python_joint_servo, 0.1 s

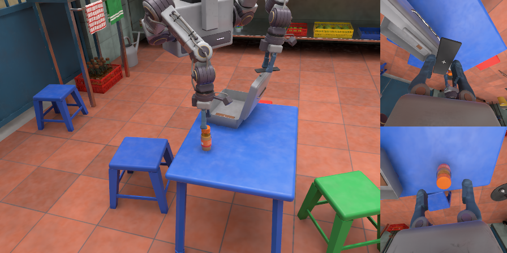R joints 130 18 21 102 31 -28 -62, 408 -229 592, 0 0 -100, 73 -69 0, 68. L joints 146 -5 23 92 -2 -55 89, 409 54 727, -6 -16 -99, 92 -40 1, 30. Torso joints 162. Base. Camera 1209 -739 1178, -74 41 -54, 51 86 -5
right.servo_j([2.265, 0.314, 0.358, 1.780, 0.537, -0.484, -1.077])
right.gripper.move(0.068)
left.servo_j([2.554, -0.080, 0.396, 1.611, -0.030, -0.953, 1.559])
left.gripper.move(0.030)
torso.move(0.162)
base.move(0.000, 0.000, 0.000)

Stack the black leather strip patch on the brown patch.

right.servo_j([2.266, 0.313, 0.359, 1.781, 0.538, -0.483, -1.076])
left.servo_j([2.691, -0.108, 0.552, 1.826, -0.041, -0.859, 1.708])
left.gripper.move(0.025)
